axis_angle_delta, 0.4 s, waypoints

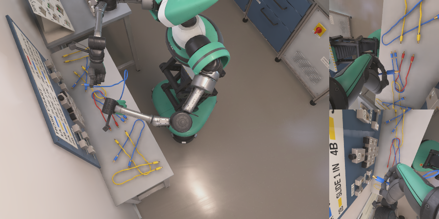R 570 45 1154, 52 76 -39, 0 -45 -89, 0, tips 18 37 106, 19 52 107, 7 45 63, -10 43 56, -22 42 51. L 529 96 961, 31 -62 -72, 72 -34 60, 0, tips 18 -37 106, 19 -52 108, 7 -45 63, -10 -43 56, -22 -42 51. Base. Camera 498 672 2209, -15 -33 -93, -88 48 -2

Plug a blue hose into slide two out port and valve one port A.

right position: 1.8 1.8 -11.7; rotation: 0.64 0.37 0.67 2.7; thumb: 0.3 2.1 -1.3; index: 0.5 -2.0 -1.5; middle: 0.0 0.0 0.0; ring: 0.0 0.0 0.0; little: 0.1 -0.1 0.1
left position: 4.0 2.9 -2.5; rotation: 0.35 -0.63 -0.70 29.4; gripper: 0.0; thumb: 0.3 -2.3 -1.6; index: 0.5 2.1 -1.7; middle: 0.0 0.0 0.0; ring: 0.0 0.1 0.0; little: 0.1 0.1 0.0
base: 0.0 0.0 0.0
